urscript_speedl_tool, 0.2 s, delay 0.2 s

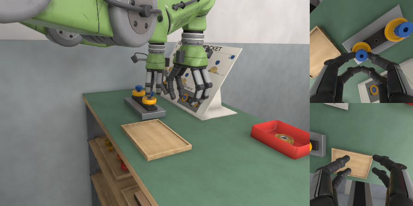R 101 187 590, 0 100 0, 67 0 -74, 54, tips 18 -35 146, 18 35 146, -18 35 146, -18 -35 146. L 9 233 774, 0 100 0, 13 0 99, 21, tips 19 19 146, 18 -19 146, -18 -6 141, -18 5 141. Base. Camera 323, 2 33 94, 100 -5 0

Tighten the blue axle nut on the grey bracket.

speedl(in_tool([0.000, 0.000, 0.000, 0.00, 0.00, 0.00]), a=5) # right
rq_move(145) # right
set_thumb([0.000, 0.000, 0.000]) # right
set_index([0.000, 0.000, 0.000]) # right
set_middle([0.000, 0.000, 0.000]) # right
set_ring([0.000, 0.000, 0.000]) # right
speedl(in_tool([0.009, -0.039, 0.000, 0.00, 0.00, 2.20]), a=5) # left
rq_move(242) # left
set_thumb([0.001, 0.004, 0.005]) # left
set_index([0.000, -0.005, 0.000]) # left
set_middle([0.000, 0.000, 0.000]) # left
set_ring([0.000, 0.005, 0.000]) # left
set_base([0.000, 0.000, 0.00])
